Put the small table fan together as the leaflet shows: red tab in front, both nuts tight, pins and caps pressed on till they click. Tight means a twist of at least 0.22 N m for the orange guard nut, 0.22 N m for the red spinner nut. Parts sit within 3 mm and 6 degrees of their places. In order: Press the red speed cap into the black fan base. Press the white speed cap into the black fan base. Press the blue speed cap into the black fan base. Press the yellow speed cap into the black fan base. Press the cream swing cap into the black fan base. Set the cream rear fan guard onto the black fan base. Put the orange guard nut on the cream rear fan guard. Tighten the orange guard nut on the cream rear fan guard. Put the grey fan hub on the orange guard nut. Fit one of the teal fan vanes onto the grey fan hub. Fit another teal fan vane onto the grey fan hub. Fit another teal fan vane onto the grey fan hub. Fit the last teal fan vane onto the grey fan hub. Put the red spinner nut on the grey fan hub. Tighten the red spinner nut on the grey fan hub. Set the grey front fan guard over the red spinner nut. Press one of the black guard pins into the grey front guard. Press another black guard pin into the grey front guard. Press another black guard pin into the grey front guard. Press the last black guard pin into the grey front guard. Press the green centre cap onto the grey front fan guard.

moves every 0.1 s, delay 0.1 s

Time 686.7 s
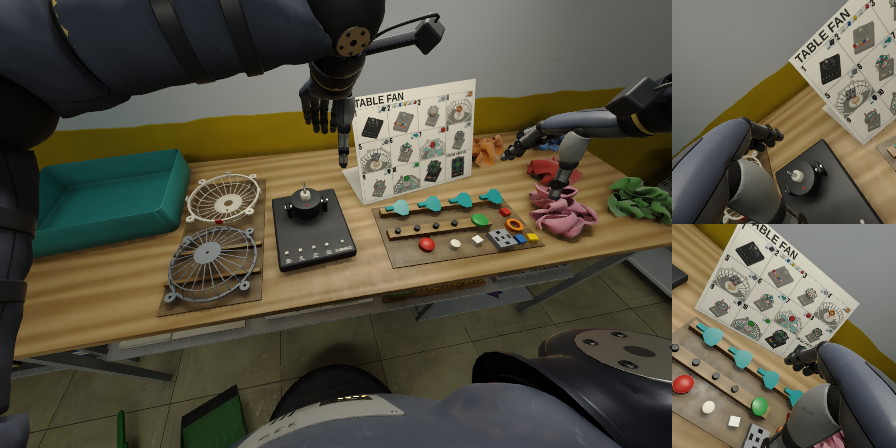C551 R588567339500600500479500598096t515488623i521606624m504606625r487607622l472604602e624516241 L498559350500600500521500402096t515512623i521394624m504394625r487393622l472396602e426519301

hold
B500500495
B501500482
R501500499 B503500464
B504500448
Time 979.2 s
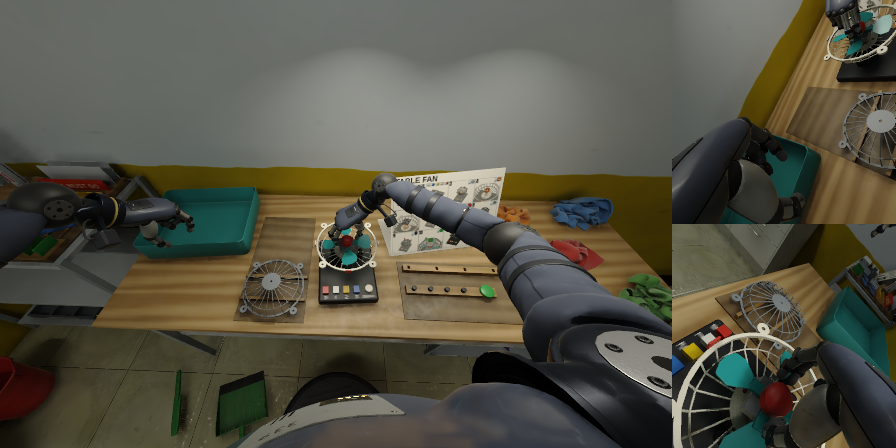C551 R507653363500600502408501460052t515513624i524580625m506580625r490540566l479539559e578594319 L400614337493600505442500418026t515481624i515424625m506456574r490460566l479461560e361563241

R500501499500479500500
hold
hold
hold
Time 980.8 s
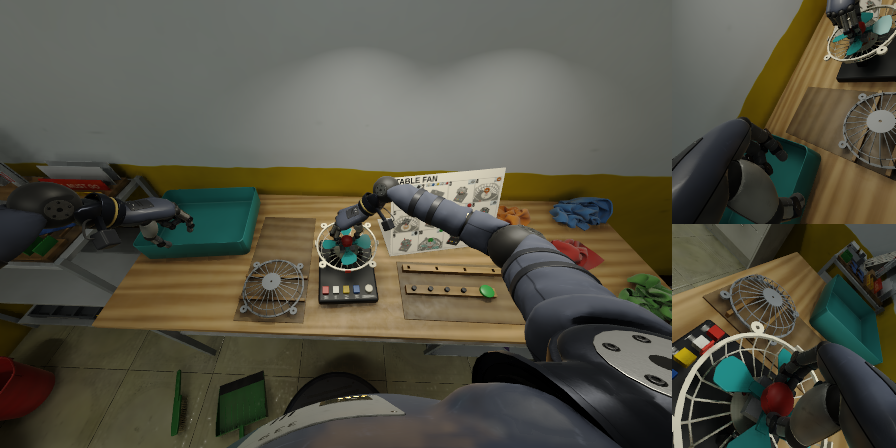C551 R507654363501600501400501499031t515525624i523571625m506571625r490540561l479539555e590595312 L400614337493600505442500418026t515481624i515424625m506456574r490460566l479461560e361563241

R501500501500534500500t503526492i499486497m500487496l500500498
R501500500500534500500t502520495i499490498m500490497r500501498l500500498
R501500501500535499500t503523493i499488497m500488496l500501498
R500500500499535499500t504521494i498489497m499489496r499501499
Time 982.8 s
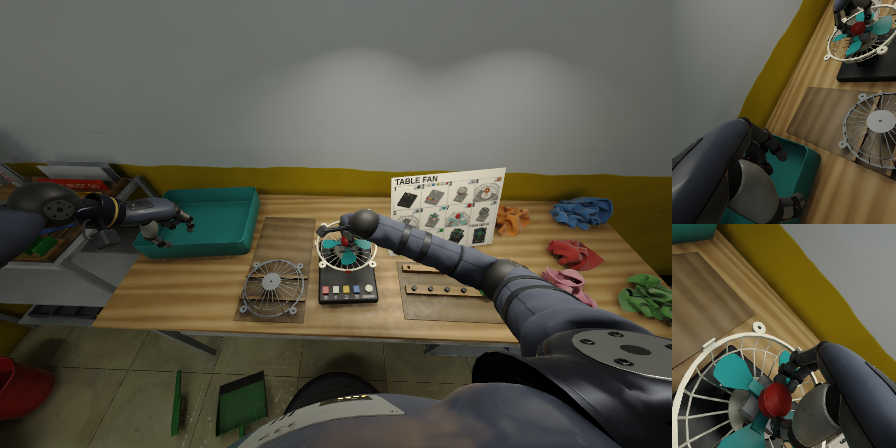C551 R507654363502600499482501598032t508523624i525570625m505569625r490543556l478541551e584609303 L400614337493600505442500418026t515481624i515424625m506456574r490460566l479461560e361563241

Rt504489500i500510500m500510500r500498504l500500503
Rt506490500i499508500r500499503l500499503
Rt505494500m501506500r500498507l501498506
Rl500499504
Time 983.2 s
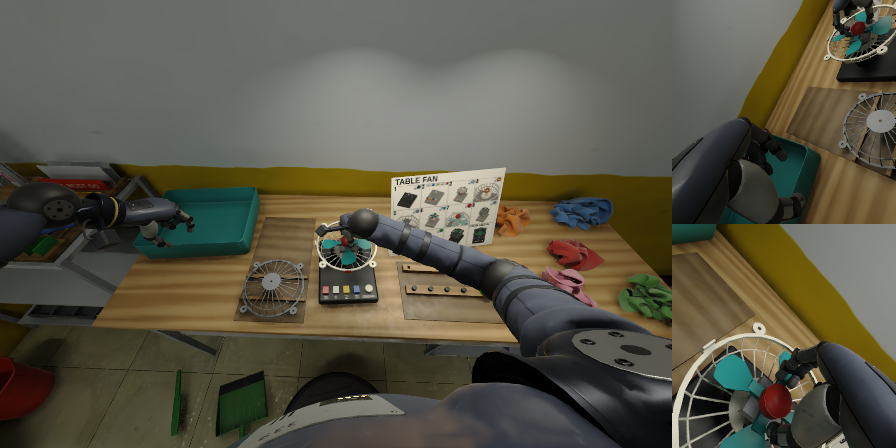C551 R507654363502600499482502598049t511514624i525579625m505578625r490541559l478541553e584609304 L400614337493600505442500418026t515481624i515424625m506456574r490460566l479461560e361563241

R500500500500498500500r500500504l500500503
R500499499500490500500t501501500r500500502l500500502e509492503
R501498499500480500500r500500502
R501498500500470500500
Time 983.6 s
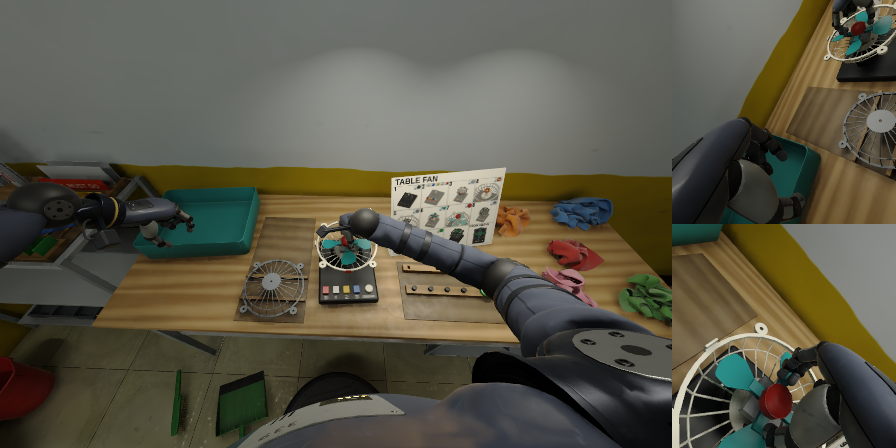C551 R507653363502600499473502596052t514513624i524580625m506580625r490541564l478540558e587606305 L400614337493600505442500418026t515481624i515424625m506456574r490460566l479461560e361563241

R501500500500465501500t501500501r500500502l501500501
R501501500500468501500
R500502500500474501500
R499501500500485501500l500499501
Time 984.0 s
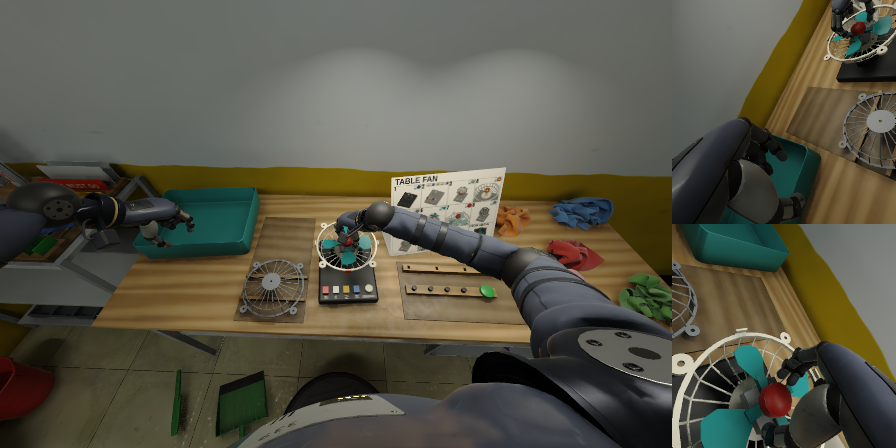C551 R507653363503600500436502577052t515513624i524580625m506580625r490541566l479540559e592601306 L400614337493600505442500418026t515481624i515424625m506456574r490460566l479461560e361563241

R500500501
hold
hold
hold
hold
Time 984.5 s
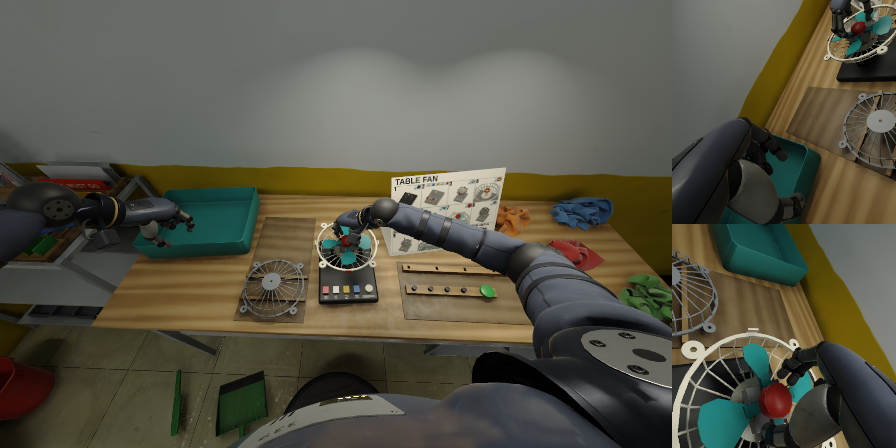C551 R507654363502600500427501568052t515513625i524580625m506580625r490541566l479539560e594599307 L400614337493600505442500418026t515481624i515424625m506456574r490460566l479461560e361563241

R500500499
hold
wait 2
R500500499t500508500i500492501m500492501
Rt500512500i500488501m500489501
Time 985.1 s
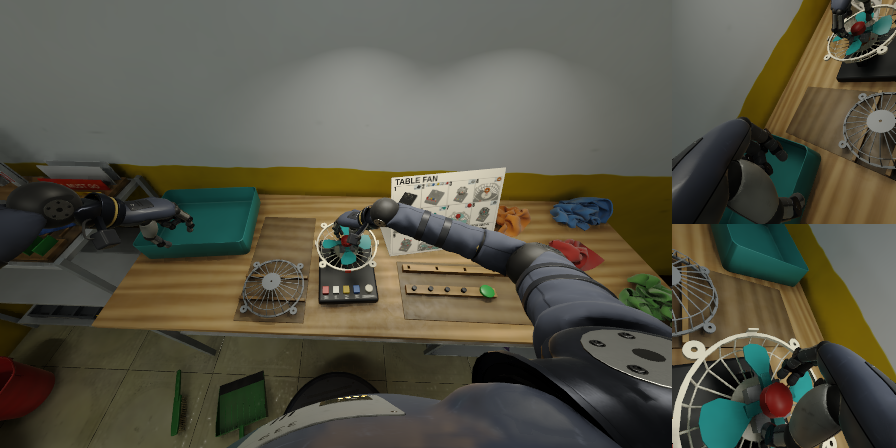C551 R507654363502600500427501568050t515514625i524579625m506579625r490541566l479539560e594599306 L400614337493600505442500418026t515481624i515424625m506456574r490460566l479461560e361563241

R500500499t500512499i500488500m500488500
R500500499500501500500t500504499i500497499m500497499
R500500499500507500500t501512497i499494498m500495497r500500498l500501498
R500500499500514500500t502524493i498489497m499489496r500500497l501500497
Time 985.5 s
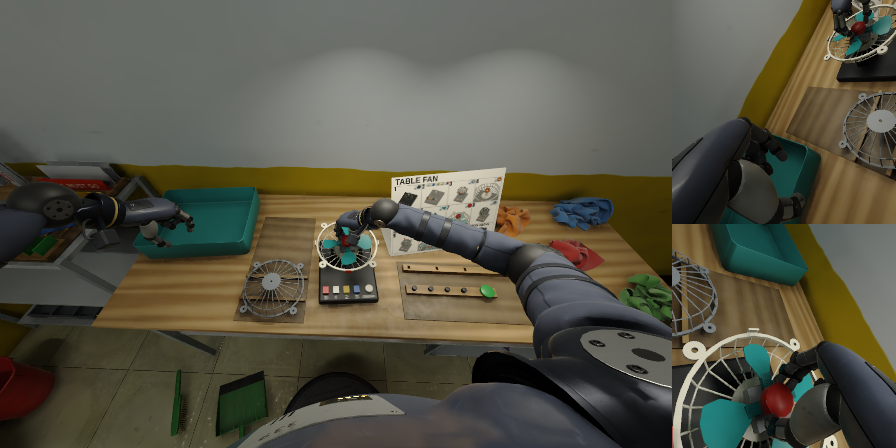C551 R507654362502600500428501569034t515522624i524571626m506571625r490541566l479539560e594599306 L400614337493600505442500418026t515481624i515424625m506456574r490460566l479461560e361563241

R501499500500522499500t503529490i498485496m499486495
R501499500500527499500r500500497l501501497
R501499501500530500500t507528491i498484496m499483494r500500497l501501497e486513498
R502499501500530500500t510528491m499482494
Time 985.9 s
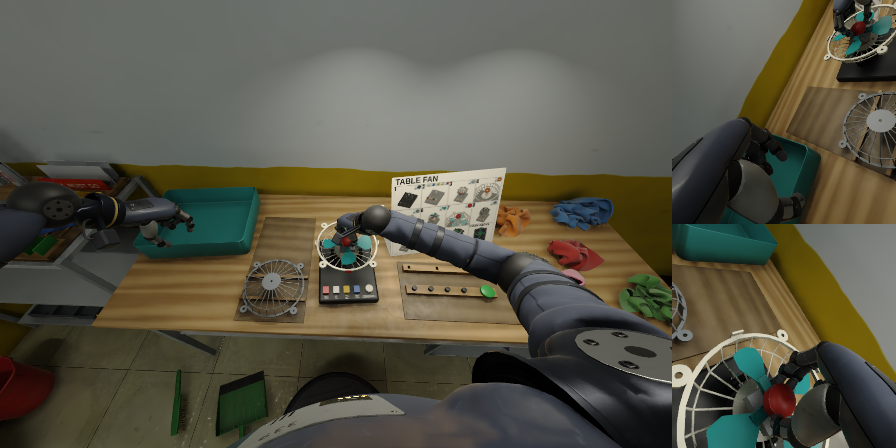C551 R507654362501600499459501591030t508525623i525569625m507572625r490541562l479540555e590605304 L400614337493600505442500418026t515481624i515424625m506456574r490460566l479461560e361563241

R503499501500526499500t513529491r500500497l500500498
R504499501499520499500i497488497l500500498
R504499501499512499500t516528491r500501497l500500498
R500499499500505499500t514526492m499488496r500501497l500501498
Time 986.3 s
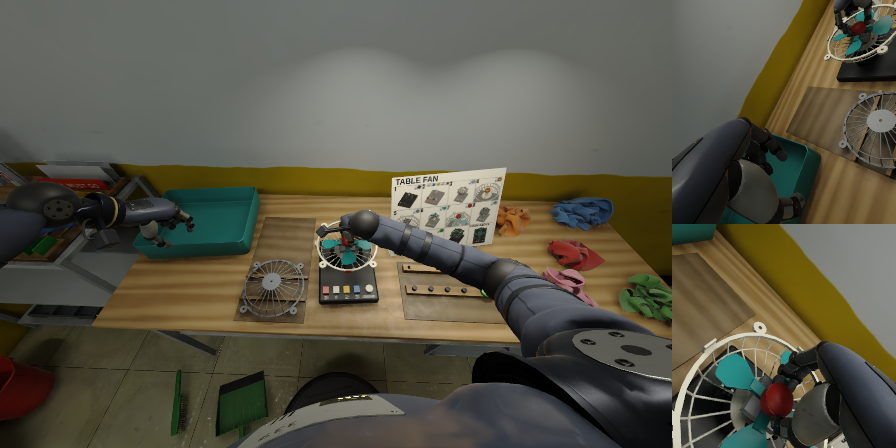C551 R507654362501600499486502599028t510526624i526569625m506568625r490541559l479540553e584609304 L400614337493600505442500418026t515481624i515424625m506456574r490460566l479461560e361563241

R499499499500502499500t514522494i496489497m500491497
Rt513520494i496490497m500492497r500501498
Rt510514497i497492498m500494498
Rt503505499i500497499m500498499r500500501
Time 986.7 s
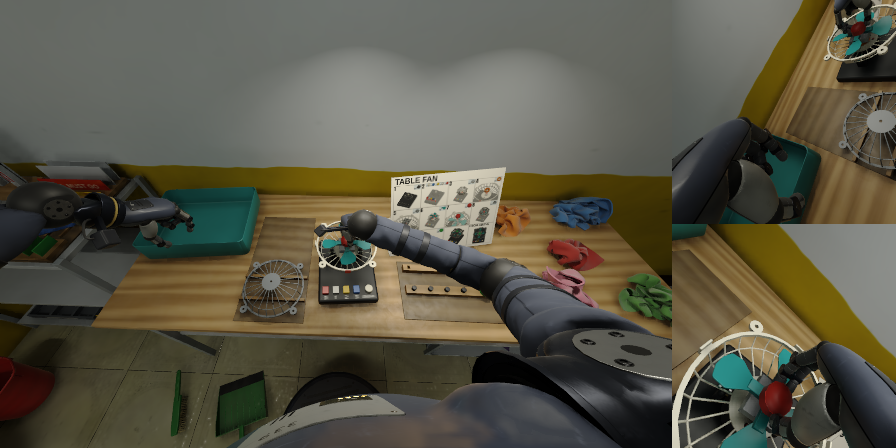C551 R507654362502600499487501599029t511525624i524570625m506569625r490542557l479541551e583609304 L400614337493600505442500418026t515481624i515424625m506456574r490460566l479461560e361563241

R499498499t500499500i501500500m499500500
Rt500498500i501501500m500502500
Rt500497500i501503500m500503500
Rt500496500i500504500m500504500
Rt503489500i500510500m500511500r500499503l500499504
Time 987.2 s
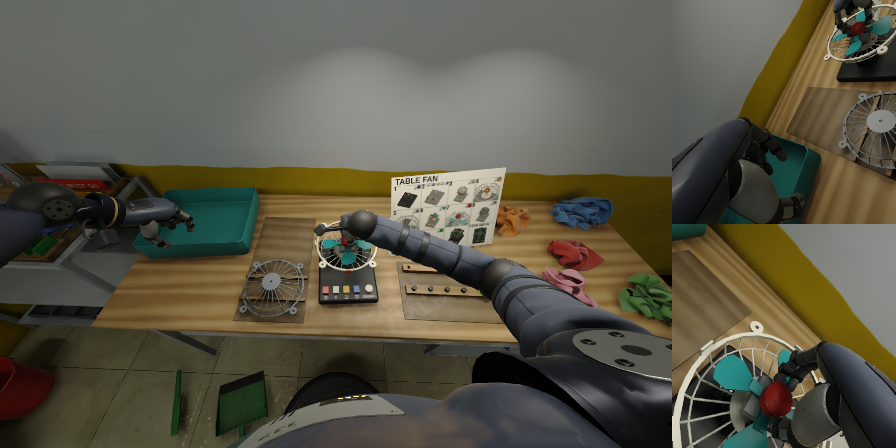C551 R507653362502600499487502599036t510522624i526573626m506572625r490541558l479541552e583609304 L400614337493600505442500418026t515481624i515424625m506456574r490460566l479461560e361563241

Rt504491500i499507500r500497503l500499503
Ri499505500m501506500r500499506l500499506
Ri499501500
R500500500500498500500t501500500i499500500l500499504
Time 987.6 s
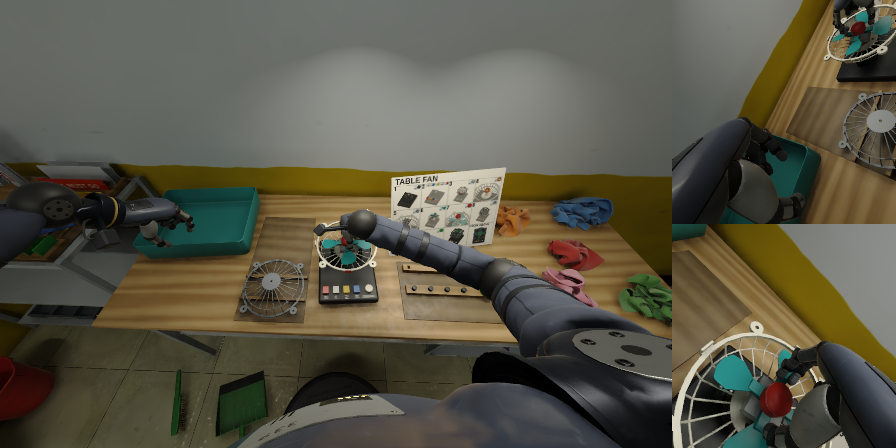C551 R507653362502600499487502599053t514513624i524580626m506581625r491540563l478540557e583609304 L400614337493600505442500418026t515481624i515424625m506456574r490460566l479461560e361563241

R500499500500488500500r500500502l500500502
R500499500500476500500r500500502
R501499500500463500500
R501500500500456501500
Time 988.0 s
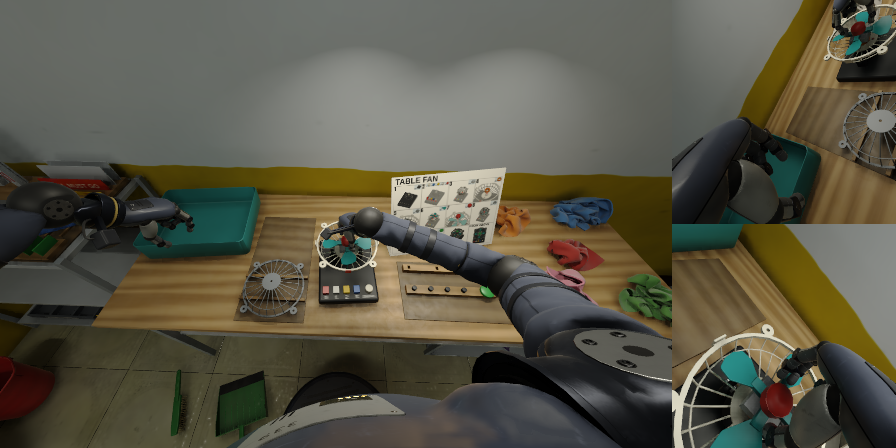C551 R507653362503600499464502593052t514513624i524580626m507581625r491540565l478539559e587607304 L400614337493600505442500418026t515481624i515424625m506456574r490460566l479461560e361563241

R501500500500460501500
R500501500500468501500
R499501500500482501500
R500500500500494501500
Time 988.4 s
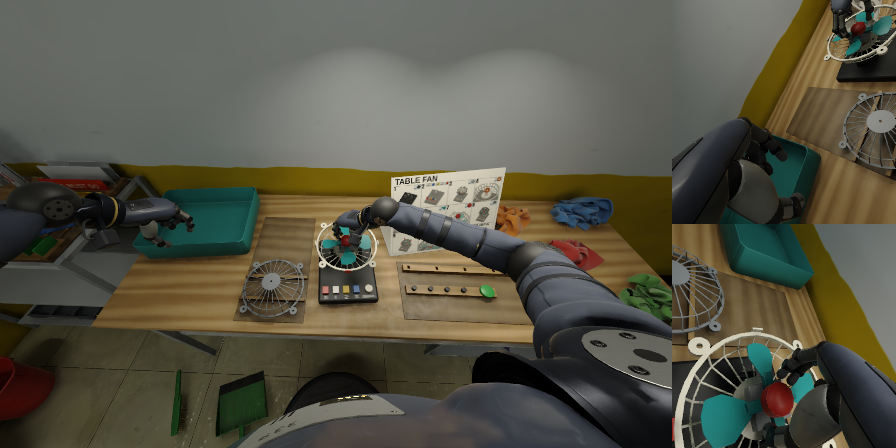C551 R507654362502600500421502562052t514513624i524580626m507581625r491540566l478539559e594598307 L400614337493600505442500418026t515481624i515424625m506456574r490460566l479461560e361563241

hold
hold
Rt501504500i500496500m500496500
Rt501512500i500488500m500488500
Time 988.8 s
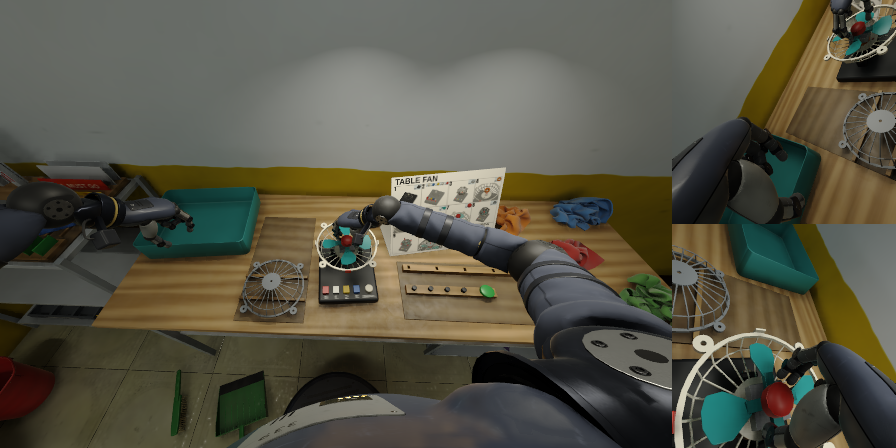C551 R507654362502600500420501560051t515514624i524580626m507580625r491540566l478539559e594597307 L400614337493600505442500418026t515481624i515424625m506456574r490460566l479461560e361563241

Ri500488500
Rt500503500i500499499m500496500
R500500500t500506499i499497499m500498499r500500499
Rt501517496i499492498m499493497r500500497l501500498
Rt502525493i499487497m499489496
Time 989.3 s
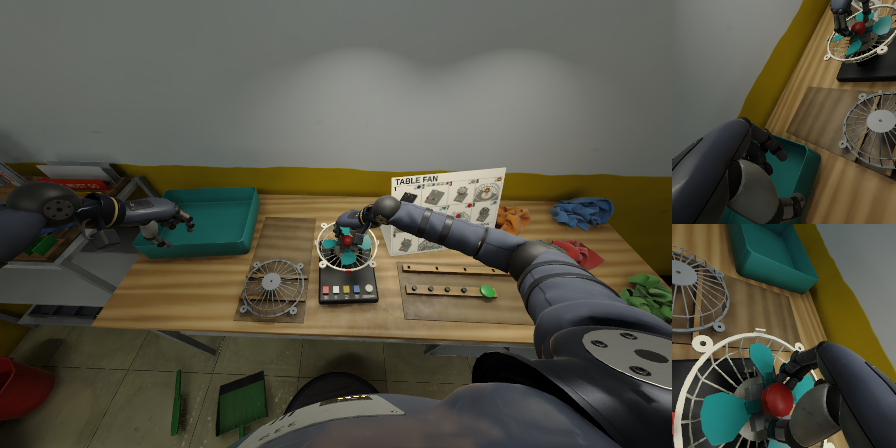C551 R507654362502600500420501560034t515522624i524572625m507572625r491540565l478539559e594597307 L400614337493600505442500418026t515481624i515424625m506456574r490460566l479461560e361563241

R500500500t502519495i499491498m499491497r500500497l501501497
Rt502520495i499488498m500490497r500500497
Rm500490497l500500498
R500500500500501500500r499500497l500500498
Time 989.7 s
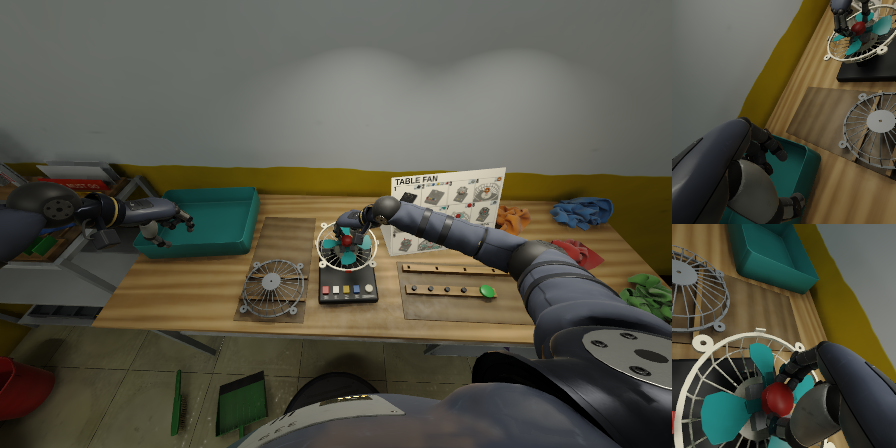C551 R507654362502600500420501560031t515524624i524570625m506570625r491540561l479540556e594598307 L400614337493600505442500418026t515481624i515424625m506456574r490460566l479461560e361563241

R500500500500507500500t502521494i498489497l500500498
R500500500500514500500t503521494r500500497l500501498e498504498
R500500500500522500500t504523494i498488497m500489497r500501497l500501498
R500500500500527499500t506526492i498487496m499488496l500501498
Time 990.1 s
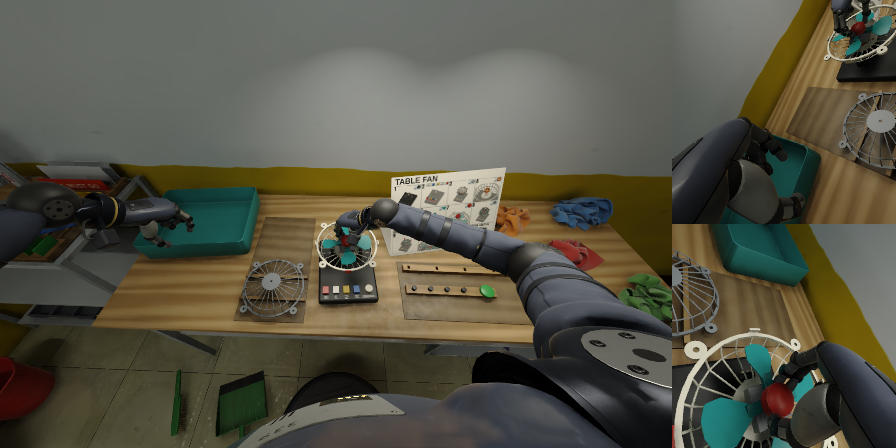C551 R507654362502600500429501571031t512524624i524569625m506571625r490540559l479541554e594599307 L400614337493600505442500418026t515481624i515424625m506456574r490460566l479461560e361563241

R501500501500530499500t509529490i498486496m499486495l500501498
R501500502500530500500t511529490m499485494r500501499
R503500502500526500500t512528490
R504499502500521499500t515529491r500502499l500500499
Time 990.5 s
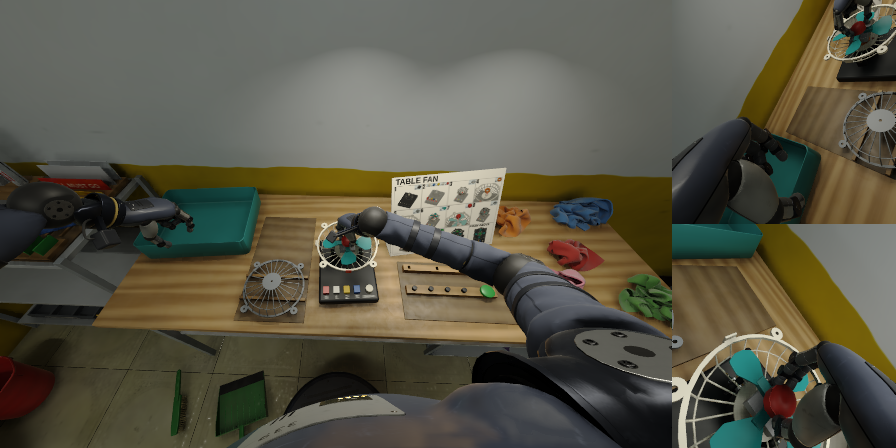C551 R507654362501600499463501593029t507525623i525566624m507571625r490541557l478542551e590605304 L400614337493600505442500418026t515481624i515424625m506456574r490460566l479461560e361563241

R504499502500513499500
Rt517528491i496489497m498483495
Rt518526491i496490497m498484495
Rt514524492i496491497m498485495
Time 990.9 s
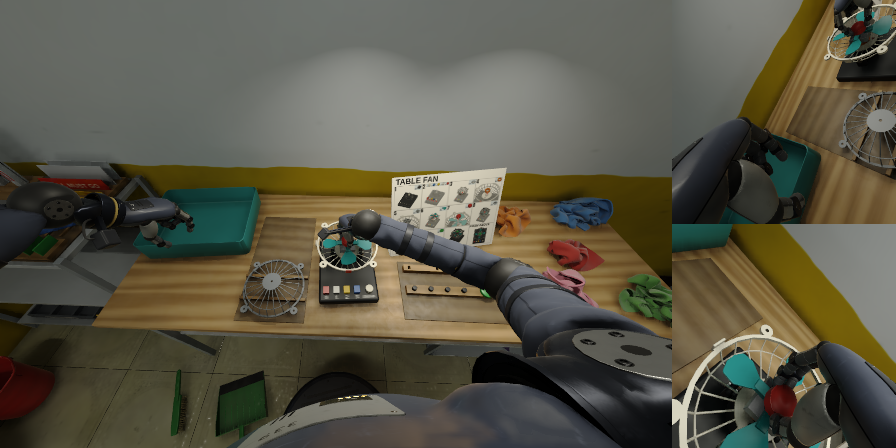C551 R507654362501600499476501597029t512525624i525566625m507572625r490543556l478542551e586608304 L400614337493600505442500418026t515481624i515424625m506456574r490460566l479461560e361563241

Rt510518495i498494498m499489496 L503501501t500502500i500498500
Rt502506499i500498499m500496499 L512510507500502500500
R504498502t497499500i501500500m501500500 L523521515500505500500
R504498502t497498500i500502500m500501500 L532533521500507501500
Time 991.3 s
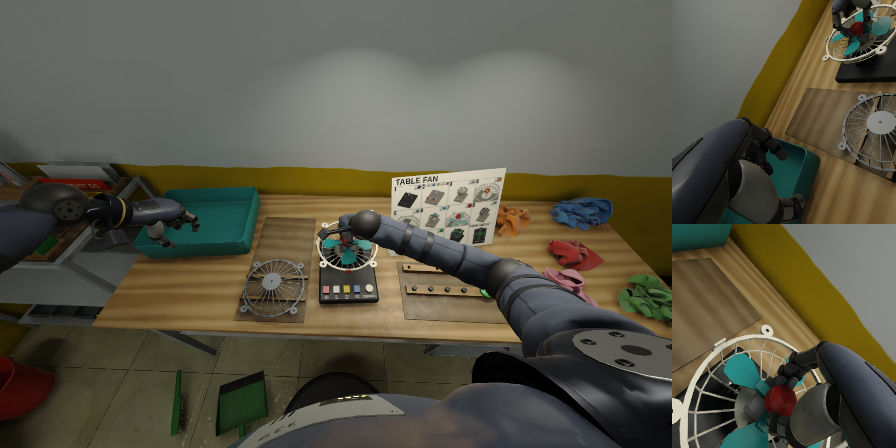C551 R507654362501600499477501597031t514524624i526568625m508573625r490543556l478542551e586608304 L404619340494600505440500420028t515483624i515423625m506456574r490460566l479461560e363566246

R504497502t498497500i500503500m500503500 L534542523500508501500
R503493501t499497500i499504500m500504500 L531549520500507500500
R501488500t501489500i499510500m499510500r500498504l501498504 L526554516501505500500
R496477498500498499500t502490500i498511500m499506500r500499504l500499503 L521557514501505500500e518525523
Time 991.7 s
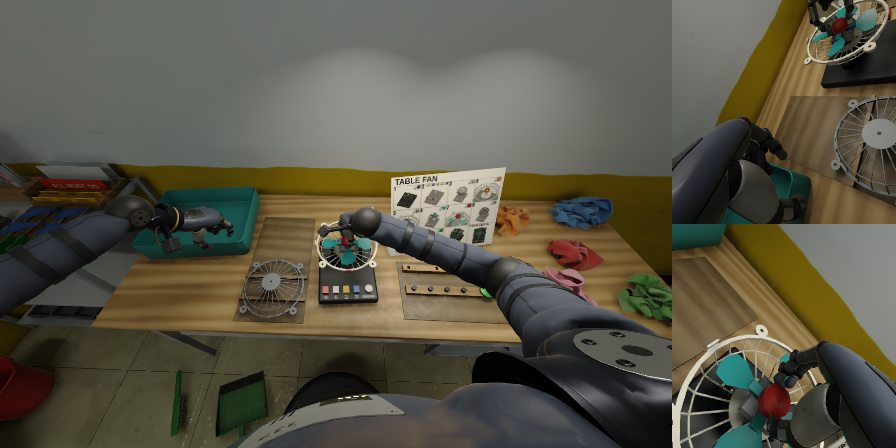C551 R507651362501600499478501597041t512519624i525573625m507578625r490542556l478541551e585607304 L417639348494600505432500427029t515483624i515423625m506456574r490460566l479461560e368577259

R489470496500496499500t502493500i499507500m499502500r500498507l501498506 L519558513501505500500
R470476493500489499500t502499500e483492517 L517556512501504500500
R451489489500482498500r500500504l500500503 L515553510501503500500
R441505487501480498500r500500502l500500502 L509544507
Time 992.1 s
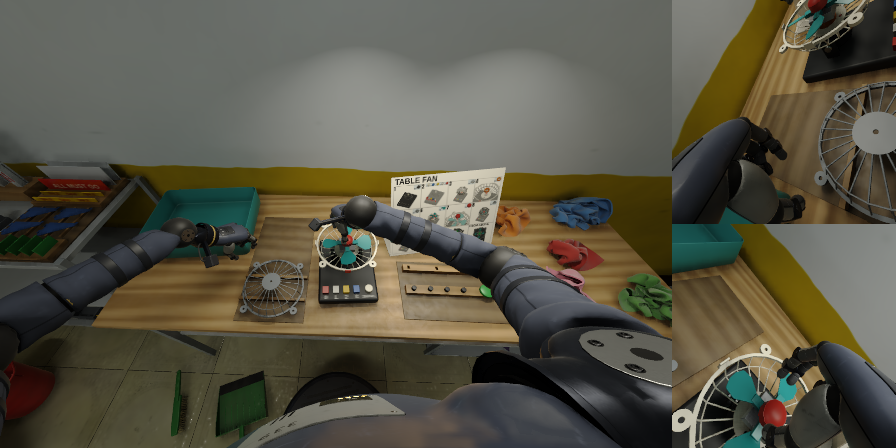C551 R498642360503600500467501594053t514513624i524581625m507580625r490540563l479539557e582605309 L424660353494600506428500431029t515483624i515423625m506456574r490460566l479461560e375585266

R441520487502480498500r500500502l500500502 L503533502
R447532487502481498500 L500517500
R455540488502483499500r500500502 L500505500
R465545491502487500500e474510495 L500500500
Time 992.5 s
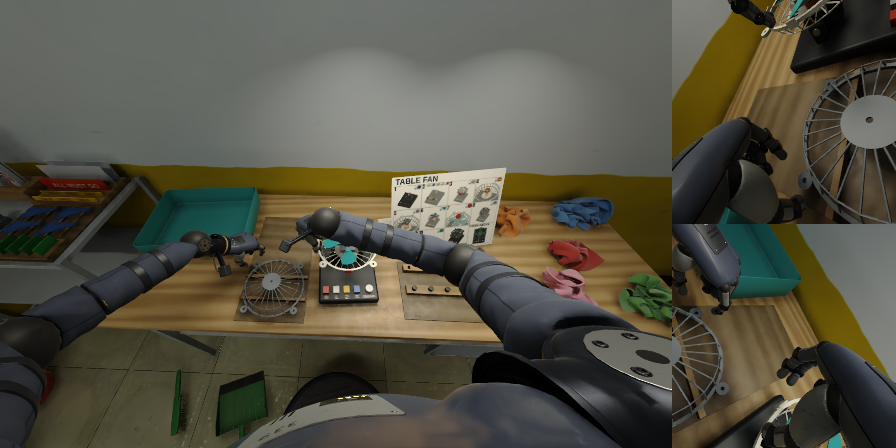C551 R473654355506600503439501579052t515513624i524580625m507580626r490541565l478539559e563609312 L426672354494600507427500431029t515483624i515423625m506456574r490460566l479461560e382593269

R474544494502491500500
R486539496501495500500
R495532497
R500518499500499501500
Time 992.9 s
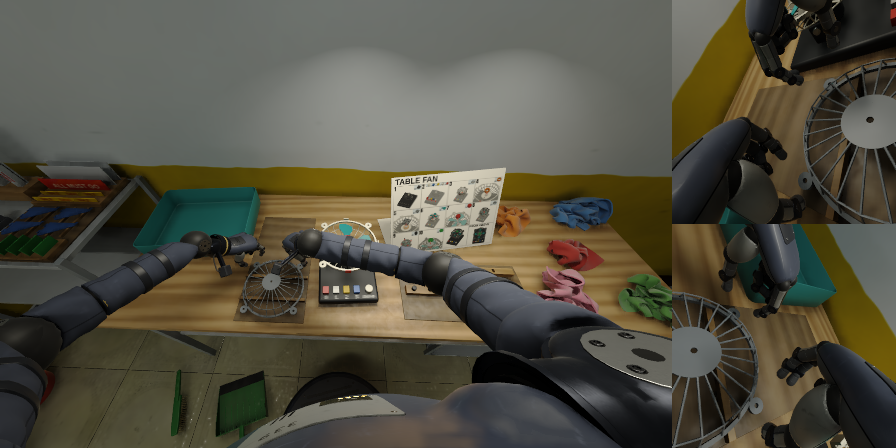C551 R466669353507600505432501574052t515513624i524580625m507580626r490541566l478539559e556612310 L426672354494600507427500431029t515483624i515423625m506456574r490460566l479461560e382593269

R500506500
R501501500
hold
hold
Rt500497500i499504501m499496498
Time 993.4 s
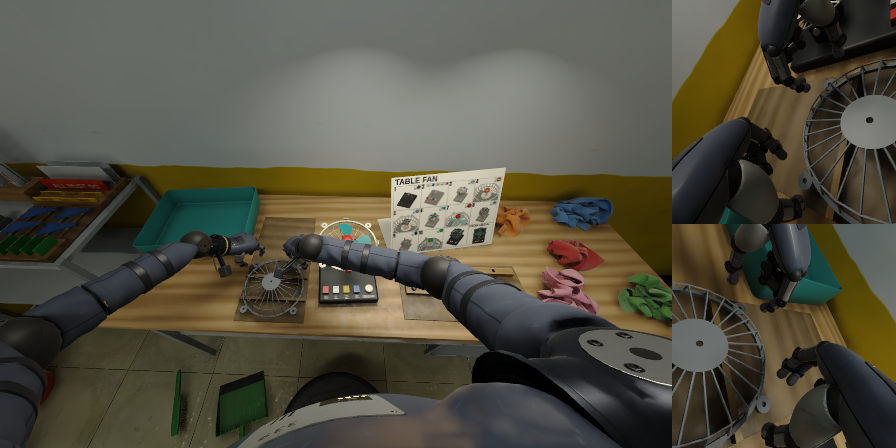C551 R465672353506600505432500573052t515513624i524580625m507580626r490541566l478539559e556613308 L426672354494600507427500431029t515483624i515423625m506456574r490460566l479461560e382593269

Rt500490501i496512502m498479488
Rt500481500i495519500m499466469
Rt500478499i494517499m500469460
Rt500484498i494513497m501483466
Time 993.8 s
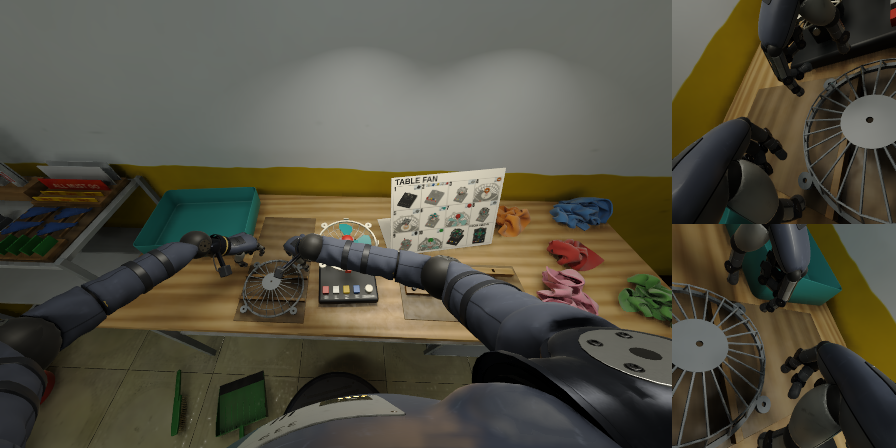C551 R465672353506600505432500573062t515496625i519599626m505548597r490541566l478539559e556613308 L425672354494600507427500431029t515483624i515423625m506456574r490460566l479461560e382593269

Ri496507498m501495481
Rm501498492
Rm501500495
Rt501504501i500495501m500501496 Lt500497500i500503500
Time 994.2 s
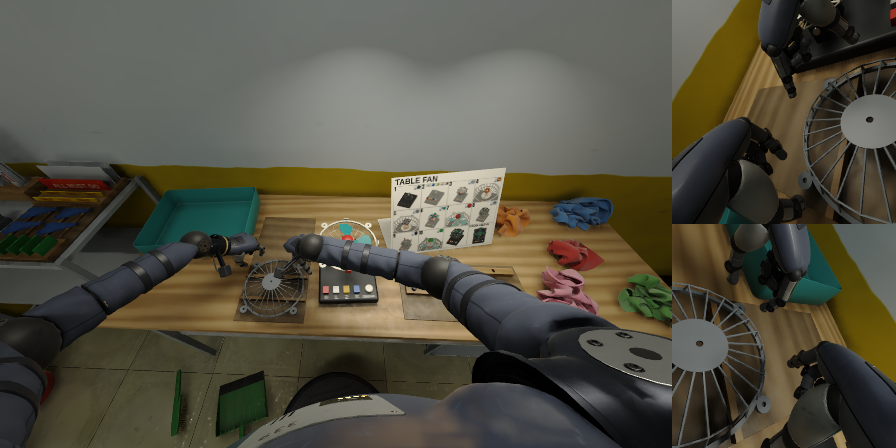C551 R465672353506600505432500573071t515488623i515605624m506542577r490541566l478539559e556613308 L425672354494600507427500431029t515483624i515423625m506456574r490460566l479461560e382593269

Rt500511501i500489501 Lt500493500i500506500m500500499r500500499l500500499
Rt500512501i500489501 Lt500498500i500503500m501500500r500501500l500499500
Rt500513500i500487500 Lt500492499i500508499m500500499r500500499l500500499
Rt500512500i500487500 Lt499502500i499499500m500500501r500500501l500500501
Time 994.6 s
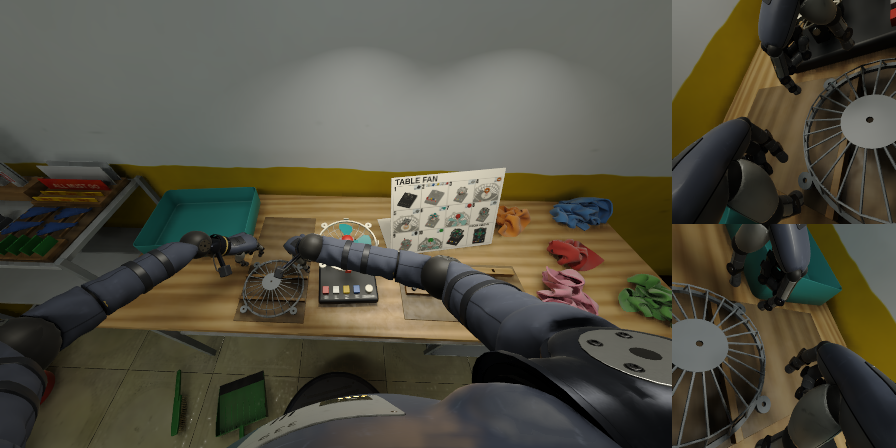C551 R465672353506600505432500573055t515499624i515594625m506543575r490541566l478539559e556613308 L425672354494600507427500431022t515479624i516427625m506456574r490460566l479461559e382593269

Rt500513500i500487500 Lt500502500
Rt500514500i500487500
Rt500511500i500495500
Rt500503500i500495500
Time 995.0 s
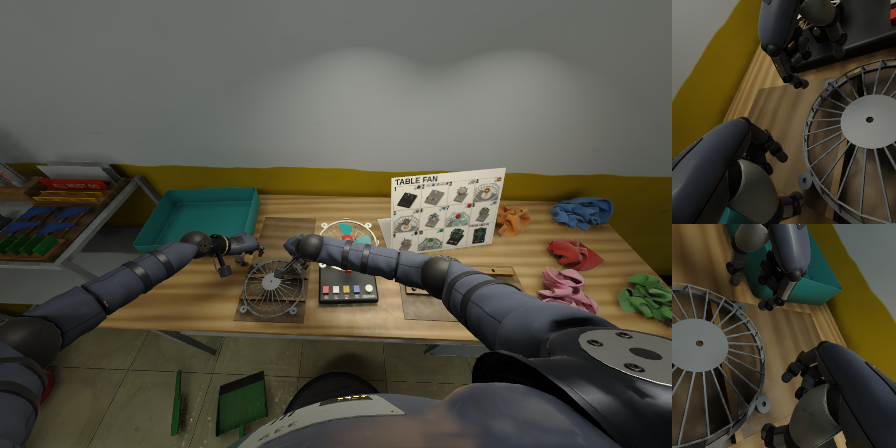C551 R465672353506600505432500573031t515514624i515578625m506543574r490541566l478539559e556613308 L425672354494600507427500431024t515480624i515426625m506456574r490460567l479461560e382593269

Rt500502500i500497500 Ll500500499
Rt500502500
Rt500506499i500494499m500500499r500500499
Rt500502500i500499500m500501500r500499500
Rt501508499i501491499m500500499r500500499
Rt500499501i500502501m500500501r499500500
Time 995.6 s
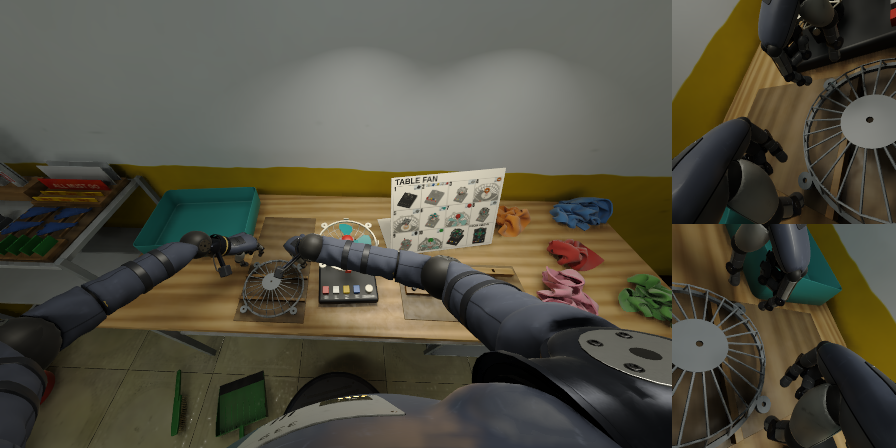C551 R465672353506600505432500573022t515521624i515572625m506543574r490540566l478539559e556613308 L426672354494600507427500431024t515480624i515426625m506456575r490460567l478461559e382593269

Rt500498500
R500501500r500500501 L500502500
R500508501 L500511500
R500516502501500499500 L501521501
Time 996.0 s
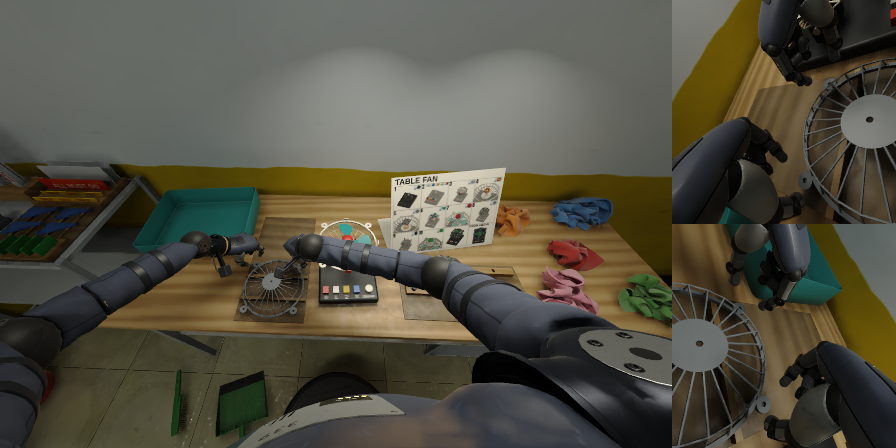C551 R465672353506600505432500573023t515520624i516573626m506543575r490540566l478539559e556613308 L425672354494600507427500431024t515480624i515426625m506456575r490460567l478461559e382593269

R500518501501499499500 L501525501499500501500
R501517501 L501521501
R501516501 L501513500500500500500
R500514500
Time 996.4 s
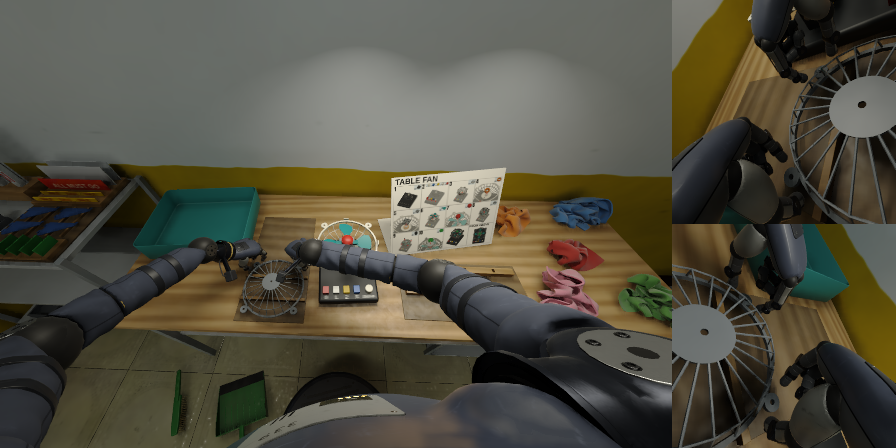C551 R466679354507600506431500573024t515519624i516574626m506543575r490540566l478539559e554615307 L426681355494600506427499431024t515480624i515426625m506456575r490460567l478461559e386598270

R500508499 L500500499
R500502499
hold
hold
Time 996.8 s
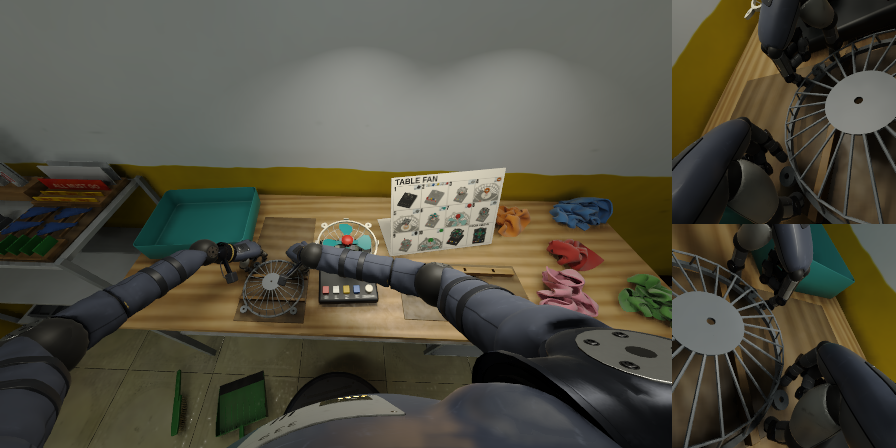C551 R465683354507600506431500573024t515519624i516574626m506543575r490540566l478539559e553616306 L426682355494600506427500431024t515480624i515426625m506456575r490460567l478461559e387598270

hold
hold
hold
R500499501
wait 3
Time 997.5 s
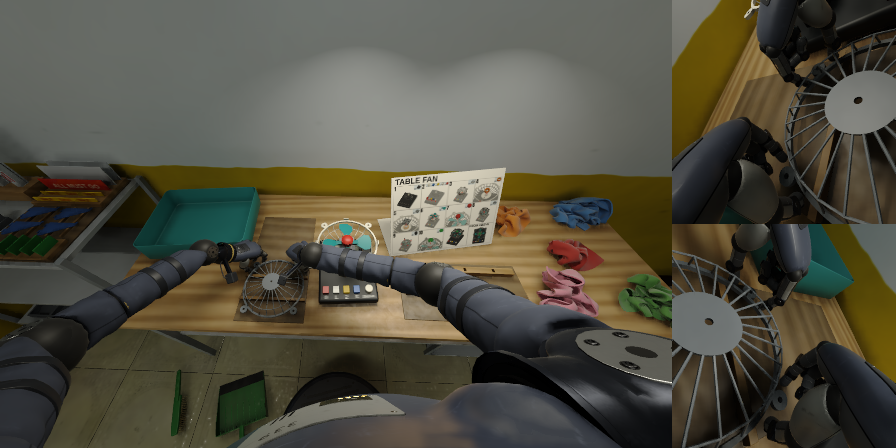C551 R465682354507600506431500573024t515519624i516574626m506543575r490540566l478539559e553616306 L426682355494600506427500431024t515480624i515426625m506456575r490460567l478461559e387598270

Rt500508500i500491499 Lt500492500i500509500
Rt500512501i500487500 Lt500489500i501512500
Ri500487500 Lt500489500i501512500
Rt500511500i500495500 Lt500490501i500506500
Rt500502499i500498499 Lt500498500i500503500
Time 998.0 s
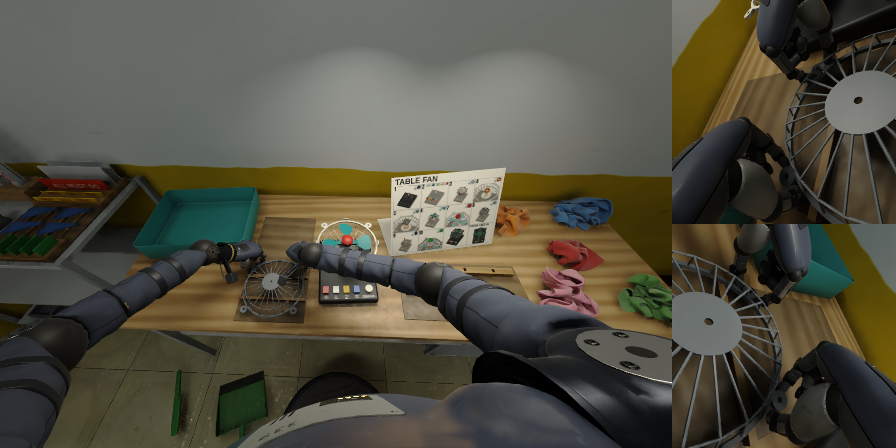C551 R465682354507600506431500573009t515529625i515563626m506543575r490540566l478539559e553616306 L426682355494600506427500431010t515471624i516436626m506456574r490460567l478461559e387598270

Rt501510496i502488496m500500498r500500499 Lt500497499i500507498m500500499r500500499
Rt503519493i504477492m500500497r500500497l501500498 Lt502487495i503518494m500500497r500500497l501500498
Rt503528489i505470487 Lt503477491i505526489
Rm500500497r500500497l501501497 Lt503474489i505526488m500500497r500500497l501499497
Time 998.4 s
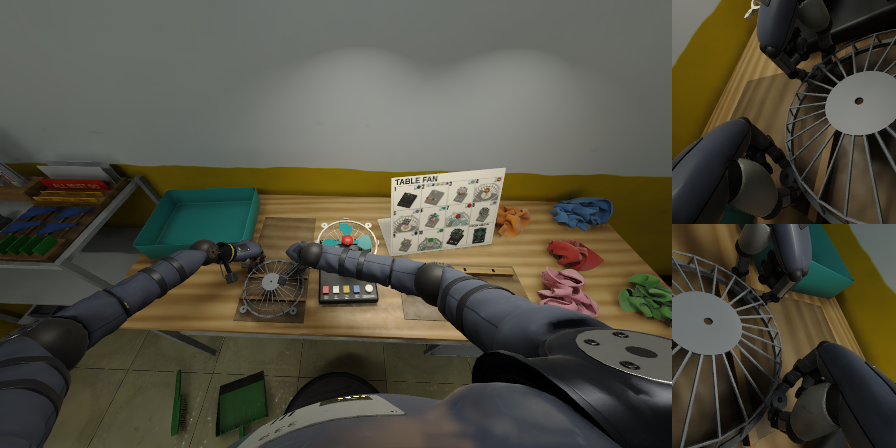C551 R465682354507600506431500573006t515531624i517560625m506544573r490540565l479539558e553616306 L426682355494600506427500431007t515470624i516439625m506456573r490460565l479461558e387598270

Ri504473488m500500497r500500497 Lt503473489i505527488m500500497r500500497
Rt504528489m500500497r500500497l500500498 Lt504473489m500500497r500500497l501500498
Rm500500497r500500497l500500498 Lm500500497r500500497l500500498
R501498500 L500498500m500500497r500500497l500500498
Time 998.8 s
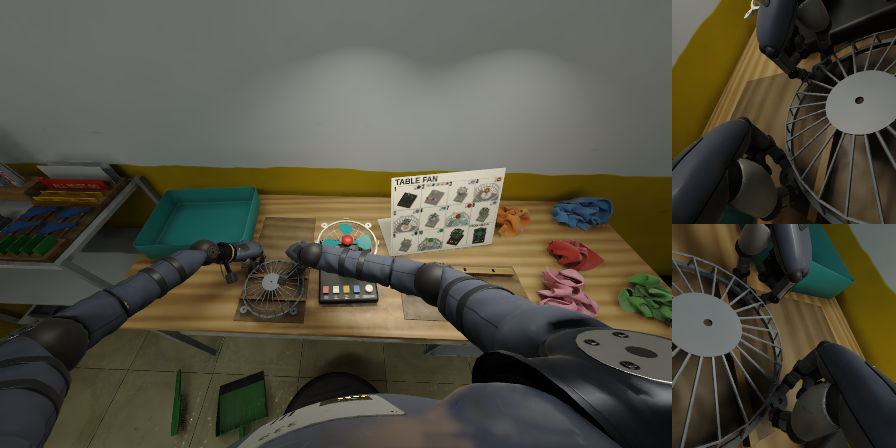C551 R465682354507600506431500573006t514531624i516560625m506544569r490540561l479540555e553616306 L426682355494600506427500431006t514469624i517440625m506456569r490460562l479460556e387598270

R501494500t506528489i505474488m500500497r500500497l500501498 L500494500
R500486500 L499486500m500500497r500499497l500499498e492490501
R500476500m500500497r500501497l500501498e506493509 L499476500e488484500
R500469500e507490511 L500468500t505474490m500500497l500499498
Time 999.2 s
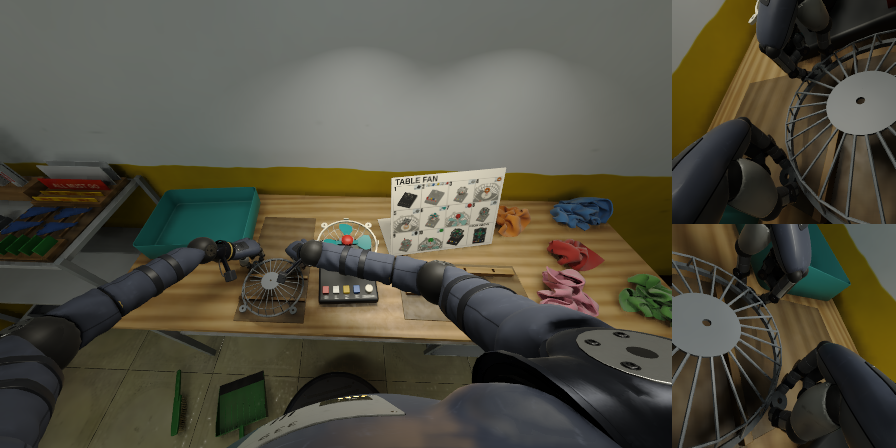C551 R465676354506600506431500573006t514531624i516560625m506544566r490540558l479541553e555614307 L426676355494600506427500431006t514468624i517439625m506456566r490459558l479459553e384594270

R501465500m500500497l500501498 L500465500r499499498
R503464501m500501498r499501499 L502464502
R505463505 L505463504m500499499l500499499
R512466511 L512465510m500499499r500498499
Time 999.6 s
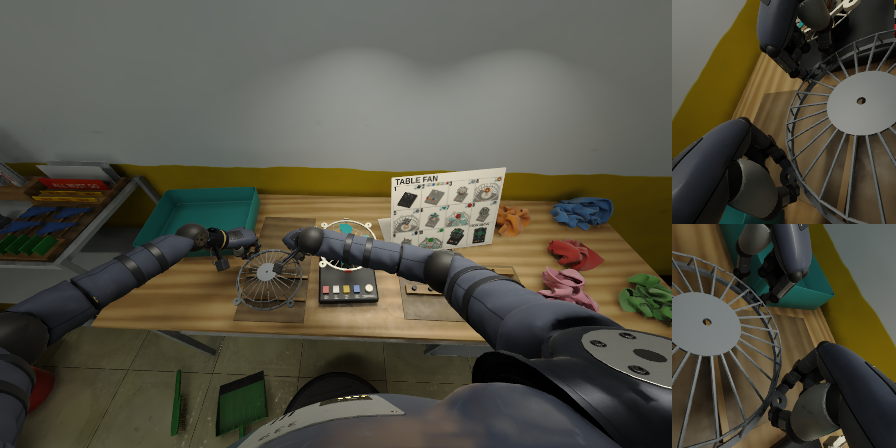C551 R466663354506600507431500573006t514531624i516560625m506545563r490541556l478542551e557611311 L426663355494600506427500431006t515469624i517440625m506456564r490459556l478459552e380589270

R520470518r500502499 L520470517
R529476525 L528476524
R534481529499499500500e525482509 L533481528500499500500
R537485530e527482507 L536484529
